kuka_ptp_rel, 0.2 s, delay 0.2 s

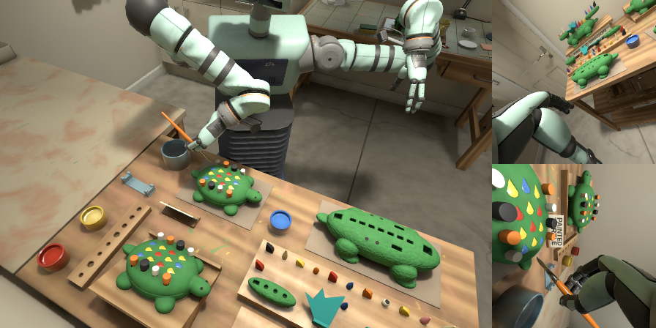R joints 148 44 -121 111 149 -135 140, 476 -205 132, -39 -66 -64, 86 -51 -1, 8, tips 13 27 105, 20 47 105, 6 48 105. L joints 29 87 40 128 140 -133 91, 411 359 207, 0 0 -100, -100 0 0, 81, tips 13 10 103, 18 -89 104, 3 -90 105. Torso joints 114. Base. Camera 1004 -112 632, -67 6 -74, 7 100 2

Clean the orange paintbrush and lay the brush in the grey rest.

R: PTP_REL {A1 2.31, A2 6.35, A3 -3.83, A4 3.90, A5 2.58, A6 0.58, A7 -1.33}
R: GRIP(0.0)
L: PTP_REL {A1 -0.04, A2 -0.09, A3 0.04, A4 -0.03, A5 -0.02, A6 -0.06, A7 -0.05}
